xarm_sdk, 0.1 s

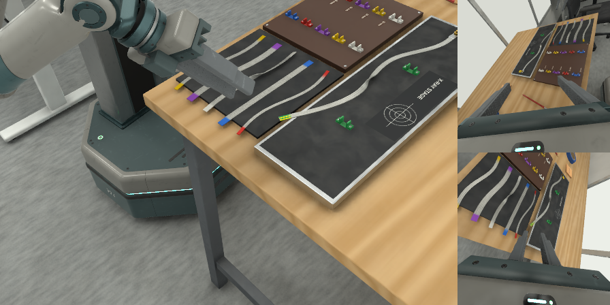R 651 -267 914, 41 54 -74, 83 11 54, 32. L 605 361 984, 51 -64 -57, -86 -41 -30, 128. Camera 1043 -678 1394, -48 46 -75, 74 67 -6
right.set_servo_cartesian([650.7, -266.9, 914.3, 143.6, -24.0, 114.0])
right.set_gripper_position(212)
left.set_servo_cartesian([605.2, 361.0, 983.6, -152.3, -49.7, -86.3])
left.set_gripper_position(850)

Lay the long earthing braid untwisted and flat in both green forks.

right.set_servo_cartesian([668.2, -230.4, 879.8, 142.5, -10.4, 131.0])
left.set_servo_cartesian([604.8, 361.3, 983.6, -152.1, -49.8, -86.4])
